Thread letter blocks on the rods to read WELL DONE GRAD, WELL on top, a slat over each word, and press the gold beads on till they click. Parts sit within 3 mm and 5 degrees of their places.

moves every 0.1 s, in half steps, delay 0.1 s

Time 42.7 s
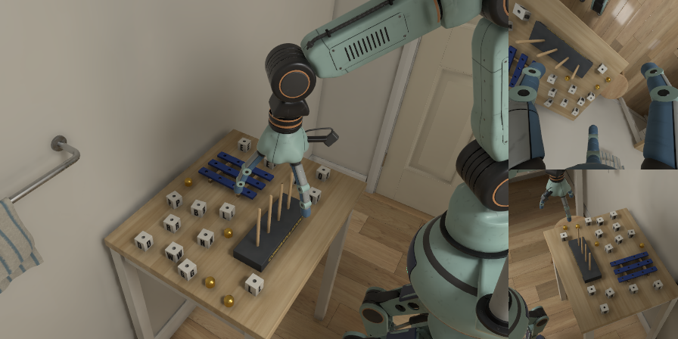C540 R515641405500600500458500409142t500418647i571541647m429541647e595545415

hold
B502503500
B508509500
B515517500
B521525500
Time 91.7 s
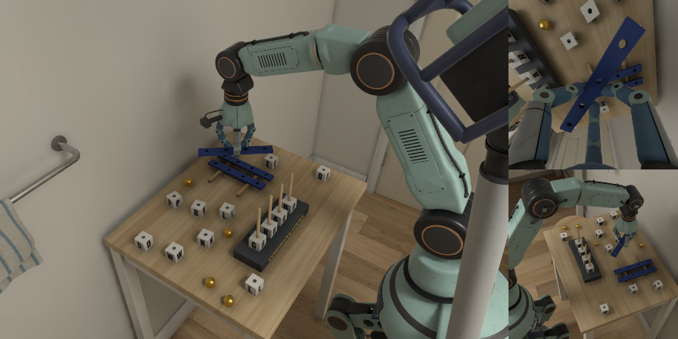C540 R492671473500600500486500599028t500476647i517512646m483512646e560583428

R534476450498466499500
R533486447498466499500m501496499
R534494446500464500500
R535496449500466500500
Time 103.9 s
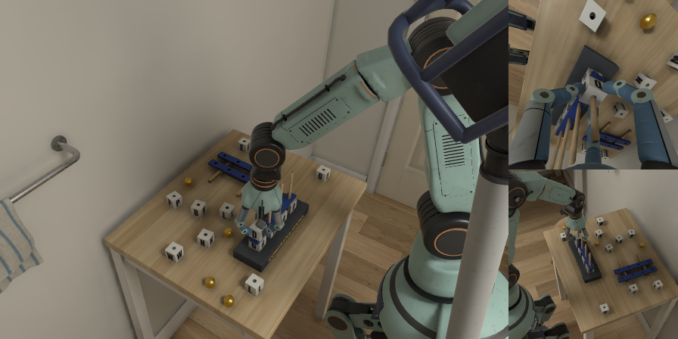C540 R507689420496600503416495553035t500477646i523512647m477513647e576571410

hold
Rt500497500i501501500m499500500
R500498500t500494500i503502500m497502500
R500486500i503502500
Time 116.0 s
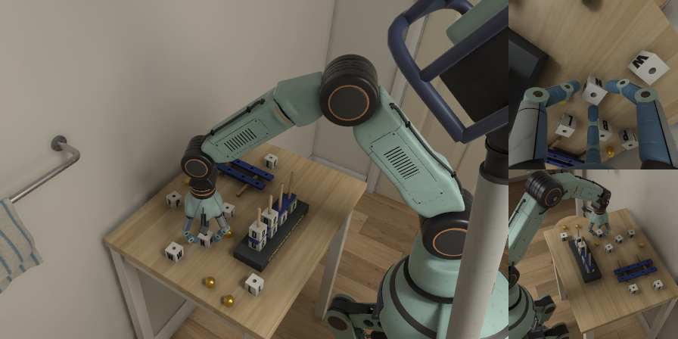C540 R474706427500600500409500542043t500470646i526515646m475515646e543592416

Rt500499500i500501500m500501500
Rt500500501i500500501m500500501
Rt500504500i497498500m503498500
Ri496498500
Rt500506500i495497500m505497500
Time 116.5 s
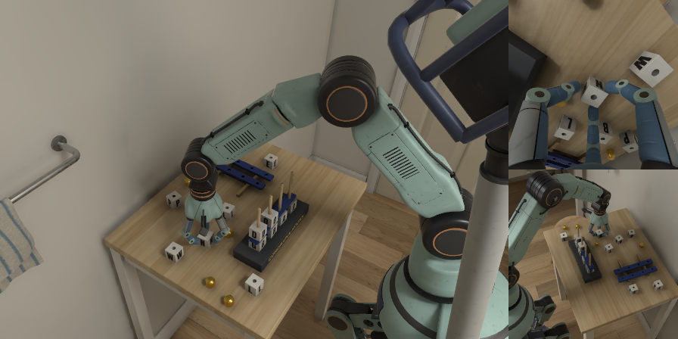C540 R474707427500600500409500542040t500472647i524514647m476514647e543592416

Rt500501500i499499500m501500500
Rt500502499i496498498m504498498
hold
hold
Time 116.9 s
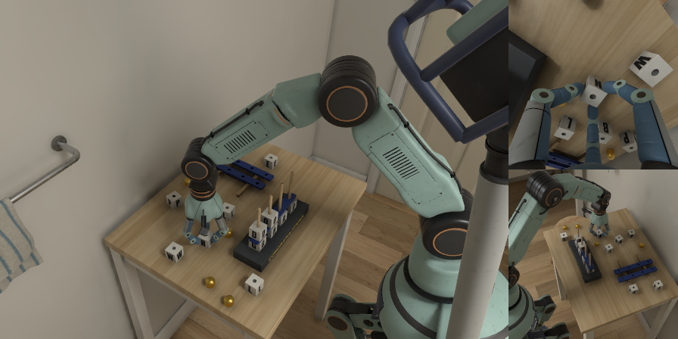C540 R474707427500600500409500542034t500476647i523512647m477512647e543592416

Rm504499499
hold
hold
R500486500
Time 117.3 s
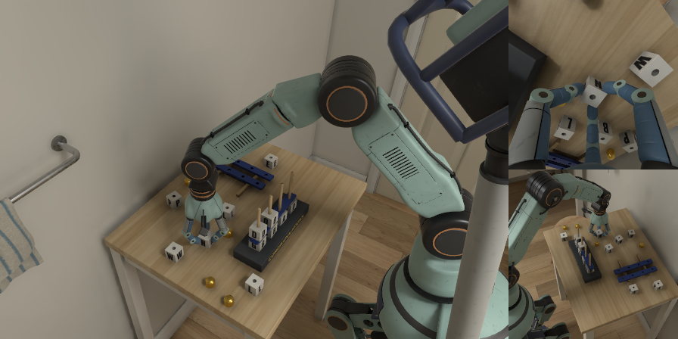C540 R474707427500600500409500542034t500476646i522512646m477512646e543592416

R500470500
R503444500
R504422501500502500500
R510402503500506500500
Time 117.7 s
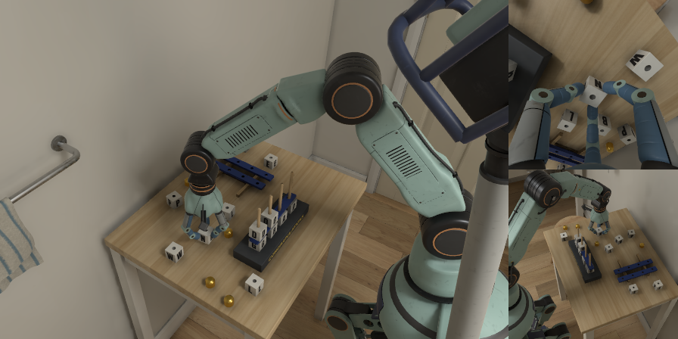C540 R474703427500600500409500542034t500476646i522512646m477512646e545590416

R516392505500506500500
R529392508498506499500
R541398512498506499500
R559414518500506500500
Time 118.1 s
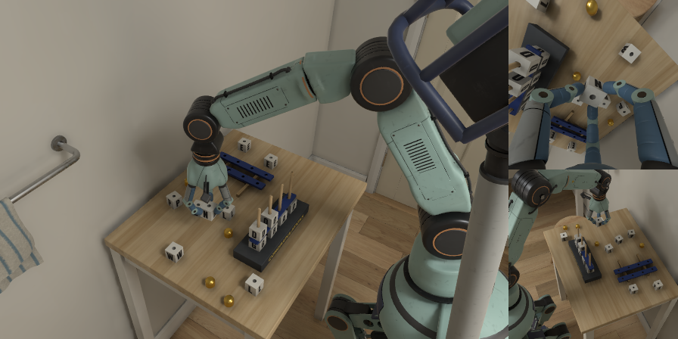C540 R477678428500600500411500545034t500476646i522512646m477512646e556581414

R577428523501506498500
R593452528501506498500
R603474532500506497500
R605488532500506497500
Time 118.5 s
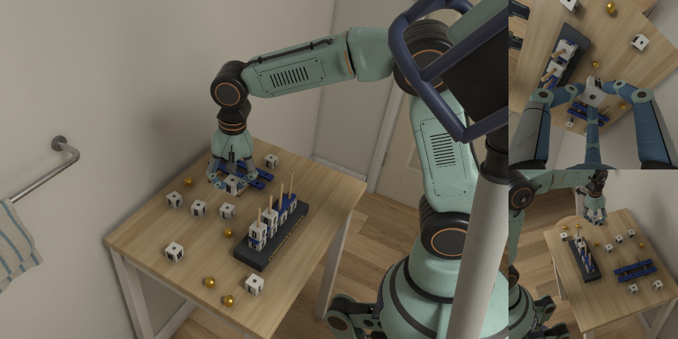C540 R493663433499600500413499549034t500476646i522512646m477512646e574573413

R603496532501506498500
R587504526501504498500
R566510521501504498500m505500499
R541510515
